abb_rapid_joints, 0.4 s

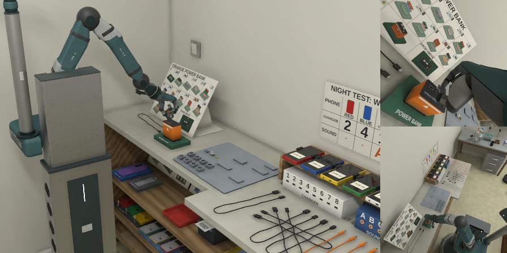R joints 103 20 129 -16 -14, -44 -495 126, -17 -13 -98, -3 -99 14, 0, tips 18 38 106, 19 53 108, 7 45 62. Torso joints 665. Base. Camera -1904 607 960, 78 -50 -38, -54 -84 0
MoveAbsJ [102.7,20.3,129.5,-15.6,-13.5], vmax, fine, tool0;
g_MoveTo 0.0;
Set_thumb [17.8,37.9,105.7];
Set_index [19.0,52.7,107.6];
Set_middle [6.7,45.3,62.4];
Set_torso [664.6];
Set_base [0.0,0.0,0.0];

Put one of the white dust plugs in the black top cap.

MoveAbsJ [102.2,23.0,131.5,-23.3,-11.8], vmax, fine, tool0;
Set_thumb [18.8,41.9,103.7];
Set_index [20.0,49.7,106.6];
Set_middle [6.6,45.4,62.4];
Set_base [0.1,0.0,0.0];
